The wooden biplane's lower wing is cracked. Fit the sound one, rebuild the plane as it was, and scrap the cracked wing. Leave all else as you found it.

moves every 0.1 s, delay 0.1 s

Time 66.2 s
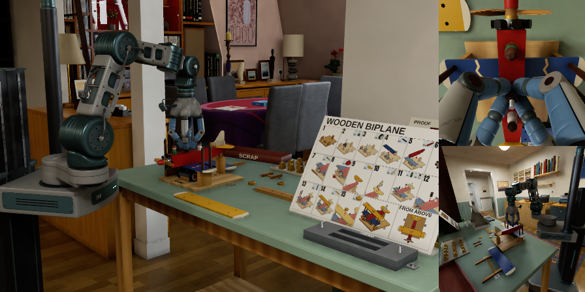C510 R472578670500600500504500600011t500485657i515500657m500515657r485500657e428498615

hold
hold
R500494500
R500487500
R500480500
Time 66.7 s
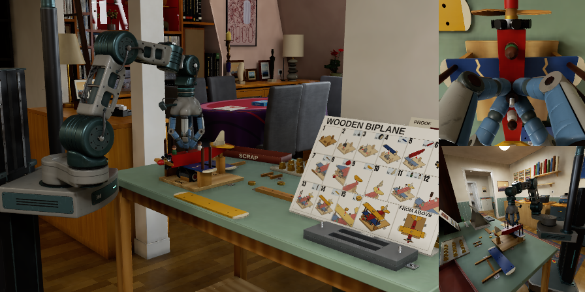C510 R473576670501600500504500600011t500485657i515500657m500515657r485500657e428498615

R500477499
R500475499
R500474500
R500471501
R499470503
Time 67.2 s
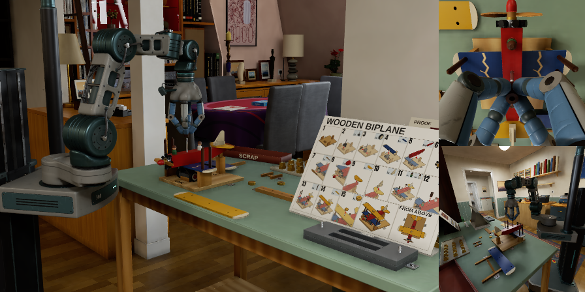C510 R473564670501600500504500600011t500485657i515500657m500515657r485500657e427496614

R497481511
R495496521
R493512532
R491522540
R490527543
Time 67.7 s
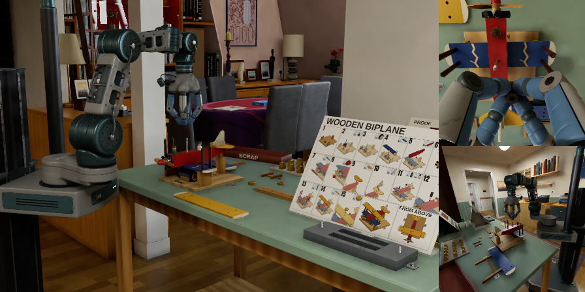C510 R470560680500600500504500600011t500485657i515500657m500515657r485500657e429496619

R490529544e509514532
R490531543
R490532542
R490533541
R491534540
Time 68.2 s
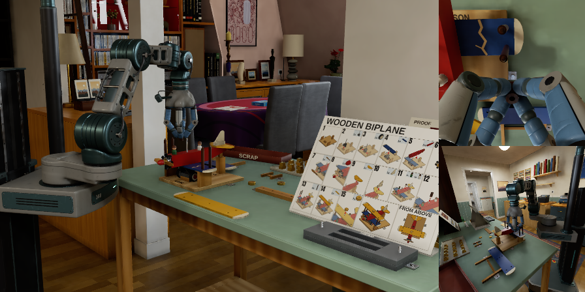C510 R464576703500600499504501600011t500485656i515500657m500515657r485500657e434503637

R491536538
R492538535
R494542525
R497543513501500500500
R499535504e502516508
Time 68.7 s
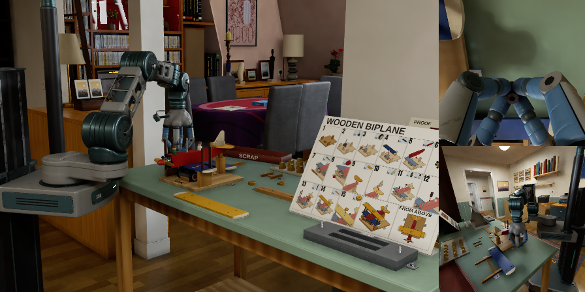C510 R460596720500600499504501600011t500485656i515500657m500515657r485500657e437512654

R500524500
R500514499
R501508499
hold
hold
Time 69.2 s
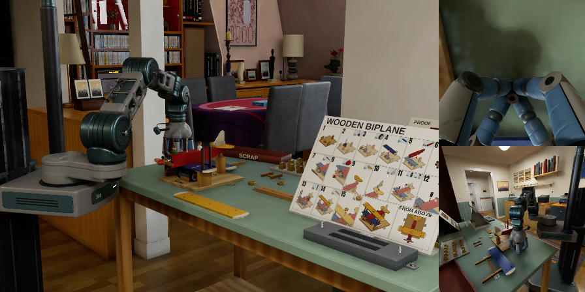C510 R460606721500600500504500600011t500485656i515500657m500515657r485500657e437517656

hold
Rt500503499i494500497m500494497r506500497
Rt500501500i501500500m500501500r501500500
Rt500498500i502500500m500502500r498500500
Rt500496500i504500500m500504500r496500500
Rt500493500i506500500m500506500r492500500
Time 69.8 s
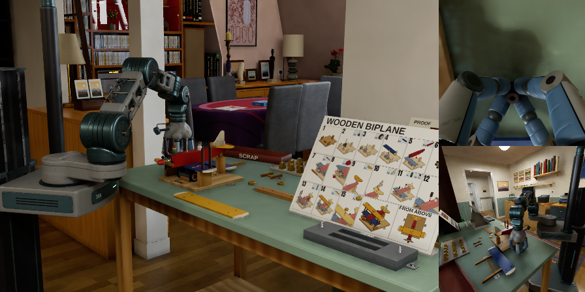C510 R460606720500600500504500600015t500484657i517500657m500518658r483500658e437517656

Rt500493500i506500500m500506500r493500500
Rt500496500m500504500
Rr498500500
R500496500
R499488500
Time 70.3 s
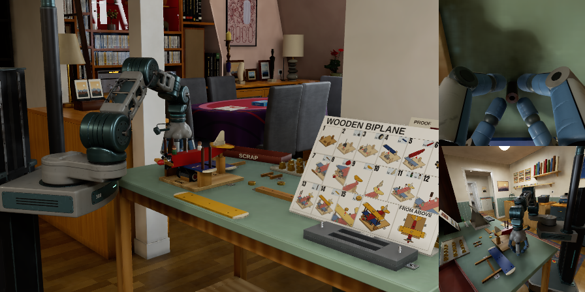C510 R460606720500600500504500600027t500477657i523500657m500523657r476500658e437517656

R500475499
R500461498
R502453493t500487500i513500500m500512500r488500500
R504450486t500481500i519500500m500519500r481500500
R505450480
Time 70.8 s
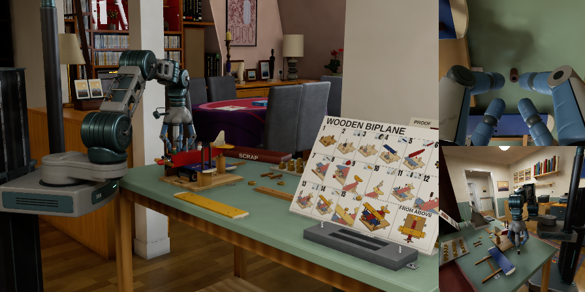C510 R460589719500600500504500600039t500470657i529500657m500528658r471500658e436511652

R505451476t500491500i510500500
R507455471
R509461465
R510471458499499500500e493490469
R511482452
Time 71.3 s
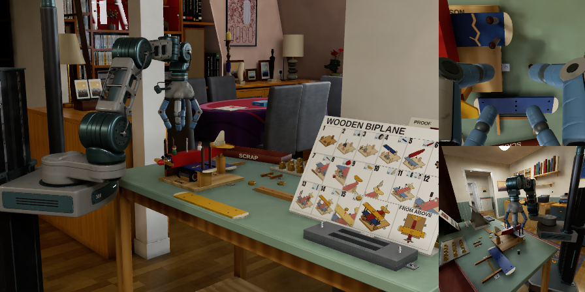C510 R464567706500600501504499600066t500458657i542500657m500542658r458500658e434502639

R512492448
R512500447500499501500
R512509450
R511520455
R508533467499500500500
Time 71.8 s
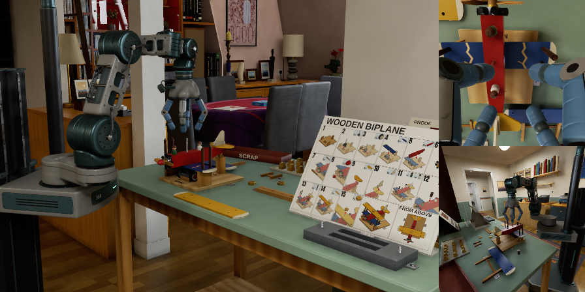C510 R471565677500600501502499600066t500458657i542500657m500542658r457500658e429497620

R504544482
R501545494
R500537499
R500524499
R500512500
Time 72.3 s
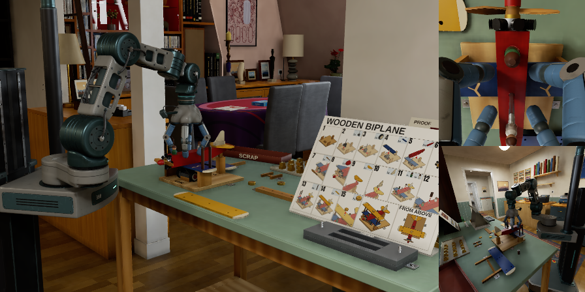C510 R472585670500600500502500600066t500458657i542500657m500542657r457500658e429499617

R500504501
hold
R500500500
Rt500504500i495500500m500495500r505500500
hold
Rt500504500i495500500m500495500r505500500
Rt500504500i495500500m500495500r505500500
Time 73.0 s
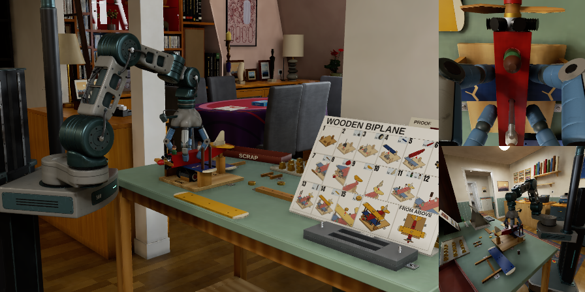C510 R473587670500600500502500600060t500460657i539500657m500539657r460500658e429499617

Rt500504500i499500500m500495500r505500500
Rt500504501i501500500m500499500r501500500
Rt500506498i489500496m500489496r512500496
Rt500513495i476500491m500477491r523500491
Rt500518491i467500485m500468485r532500485
Ri470500486m500470486r530500486
Rt500517493i471500487
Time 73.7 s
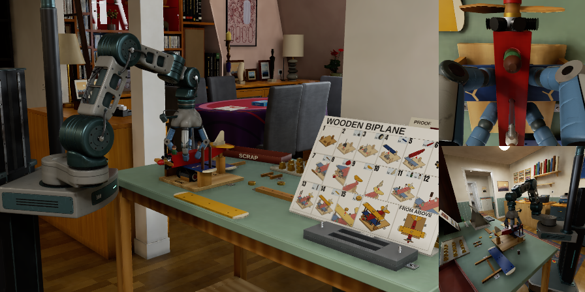C510 R473587670500600500502500600050t500466656i535500657m500534657r466500657e429499617

Rr529500487
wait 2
R500493499
R500486499
R500479500
R500474500
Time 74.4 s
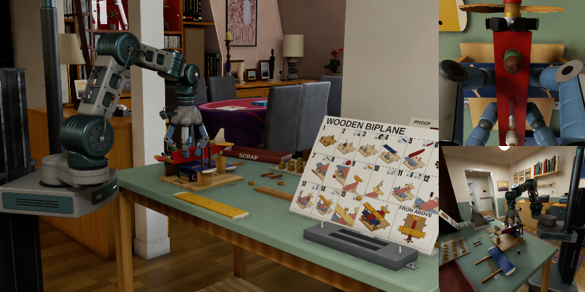C510 R473584670500600500502500600049t500466656i535500657m500534657r466500657e429499617

R500473500
R500473500
R499474500
R500474500
R500473500
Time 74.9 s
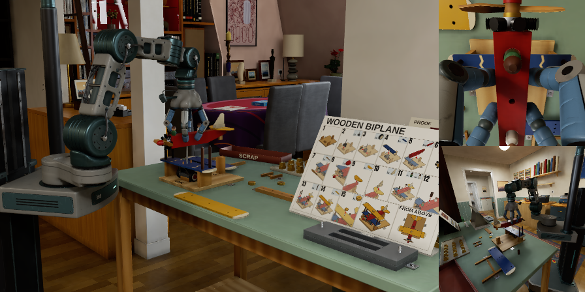C510 R472570670500600500502500600049t500466656i535500657m500534657r466500657e427496614

R500472501
R498469502
R495469505
R487481514500498500500
R478496524499495500500
